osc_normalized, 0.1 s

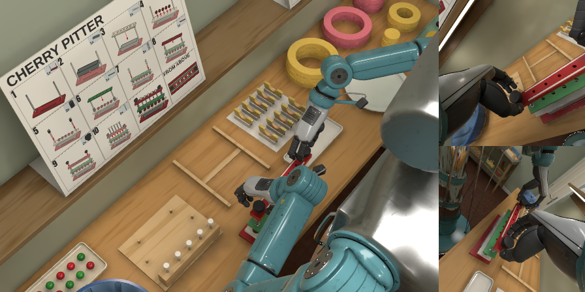R 338 -189 185, 0 0 -100, 1 100 0, 38, tips 15 21 125, 24 73 125, 7 73 125. L 327 15 185, 0 0 -100, -98 -18 0, 38, tips 15 -21 124, 24 -74 125, 6 -73 125. Base. Camera -44 588 1383, 38 -44 -82, -76 -65 0

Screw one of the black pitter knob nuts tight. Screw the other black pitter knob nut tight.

[0.000, 0.000, 0.000, 0.000, -0.004, 0.273, 0.22, 0.000, 0.000, 0.000, 0.000, 0.000, 0.000, 0.000, 0.000, 0.000, 0.000, 0.000, 0.000, -0.001, 0.001, 0.066, 0.21, 0.000, 0.000, 0.000, 0.000, 0.000, 0.000, 0.000, 0.000, 0.000, 0.000, 0.000, 0.000]
